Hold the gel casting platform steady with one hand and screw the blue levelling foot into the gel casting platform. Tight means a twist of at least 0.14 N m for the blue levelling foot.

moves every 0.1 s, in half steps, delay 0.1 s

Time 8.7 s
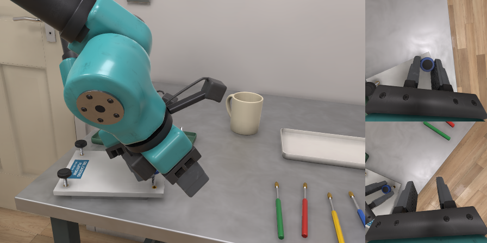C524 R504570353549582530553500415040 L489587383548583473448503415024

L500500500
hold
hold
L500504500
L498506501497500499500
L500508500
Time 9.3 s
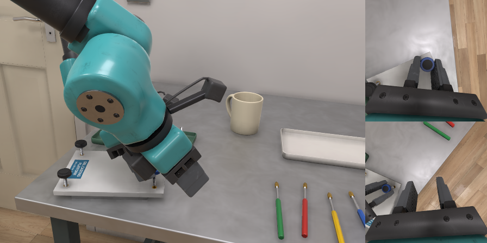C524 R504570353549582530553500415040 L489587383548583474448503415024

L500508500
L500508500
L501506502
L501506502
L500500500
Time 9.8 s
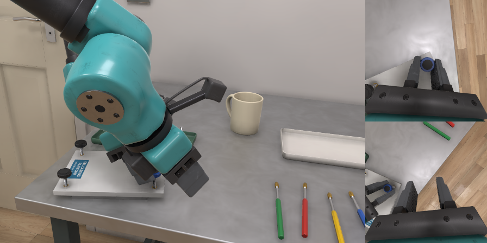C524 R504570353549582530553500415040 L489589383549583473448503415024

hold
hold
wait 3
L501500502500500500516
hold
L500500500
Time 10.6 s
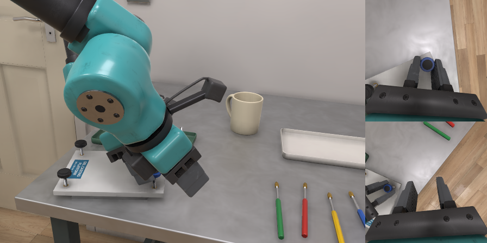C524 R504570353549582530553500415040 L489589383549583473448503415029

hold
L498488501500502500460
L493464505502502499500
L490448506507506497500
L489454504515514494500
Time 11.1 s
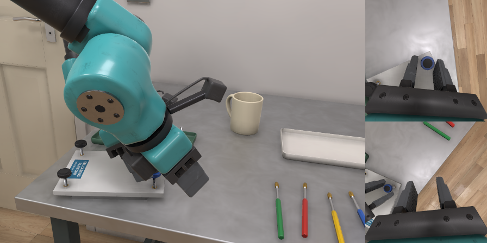C524 R504570353549582530553500415040 L489585383549583473447503415028

R498502505497498503500 L488468507522520491500
R491504516491492510500 L484476509526524490500
R482508531486488514500 L478478511528524489500
R477512539482484520500 L471484514529524491500
R474516547479482523500 L467486515529524491500
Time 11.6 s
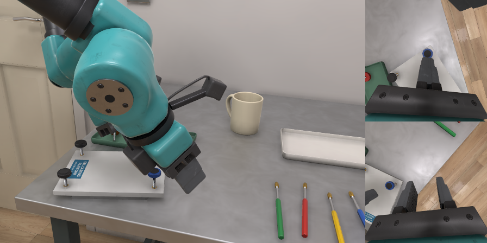C524 R502571356542586528557499418040 L485576386551584480434523429000

R474520547477482524500 L464492519528524489500
R473520545478482522500 L462498517526524490500
R473520545479482523500 L462502517526524490500
R473520545479482523500 L462506517528524489500
R476518542479482523500 L462512519528524489500
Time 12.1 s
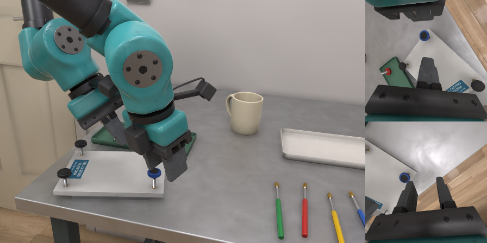C524 R495576369518597515571497429040 L475574390555583490423545455000

R477518539480484521500 L462516517529524491500
R481516533485488517500 L464522517527524491500
R486510525491492510500 L465528516526524490500
R496506510495496504500 L472536516526522490500
L475546512520518492500
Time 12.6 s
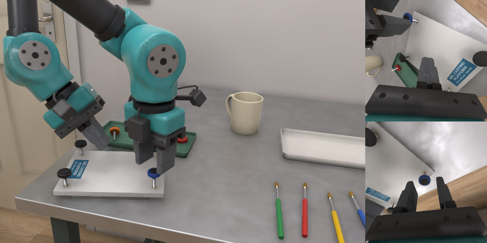C524 R490580379501600501579500439040 L465579395561579497421561487000

R500500500 L481560507511510496500
L487554505
L494530502
hold
hold
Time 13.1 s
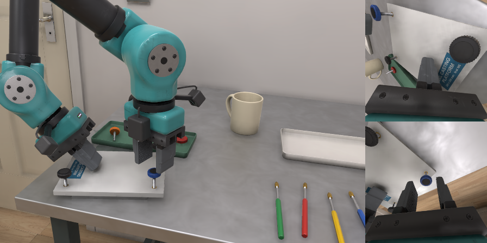C524 R489580379500600500580500440040 L460591397564577500423564500000

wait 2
L500502500
L500508500
L500512500
L500514500
L500518500
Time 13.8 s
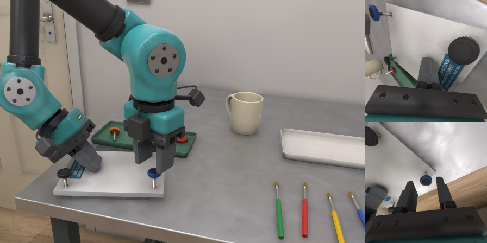C524 R489580379500600500580500439040 L460592397565576500424565500000

L500516500
hold
hold
R499516498501500502496
R499530498
R499538498
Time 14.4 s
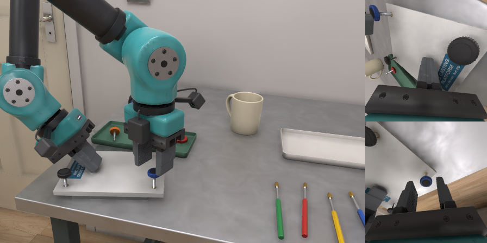C524 R489581379500600500580500440040 L460592397565576500424565501000

R498534501
R500520500
R500508500
hold
hold
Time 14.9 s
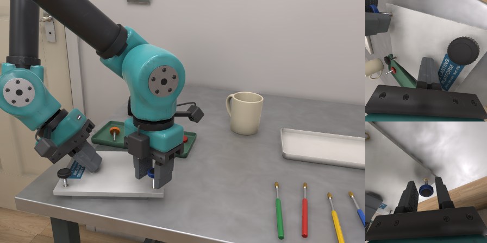C524 R489588379500600500580500440036 L460592397565576500424565501000

R502500499500456500500
R502500499500412500500
R500500500500396500500
R500500500502394499500
R500500500502396499500
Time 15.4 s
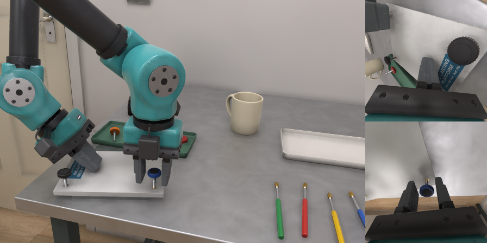C524 R489588379500600500600500497036 L460592397565576500424565501000

R500500500500394500500
R500500500500394500500
R502500499500396500500
R502500499500396500500
R500502500500394500500
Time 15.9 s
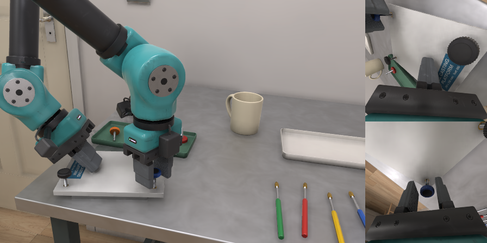C524 R489588378500600500558500582036 L460592397565576500424565501000

R500502500502394499500
R500500500502394499500
R500500500500396500500
R500500500500394500500
R500500500500394500500
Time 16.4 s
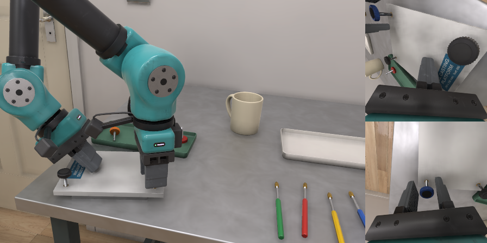C524 R489588379500600500463500593036 L460592397565576500424565501000

R500500500500396500500
R500500500500396500500
R502500499500394500500
R502500499502396499500
R500502500502394499500
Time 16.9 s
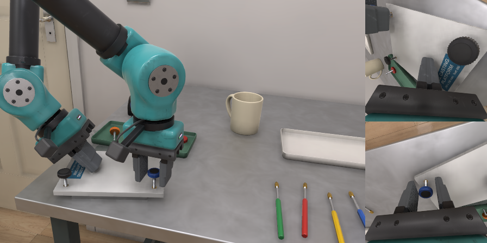C524 R489588378500600500405500530036 L460592397565576500424565501000

R500500500500396500500
R500500500500396500500
R500500500500396500500
R500502500502394499500
R500500500502396499500
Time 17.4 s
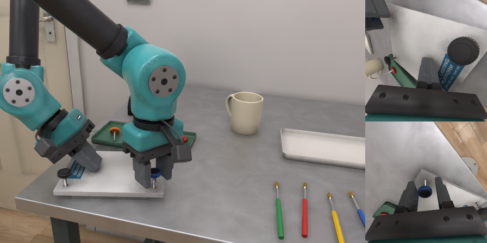C524 R489588379499600500429499429036 L460592397565576500424565501000

R502500499500402500500
R500500500500438500500
R500502500500480500500
hold
R500500500500500500483
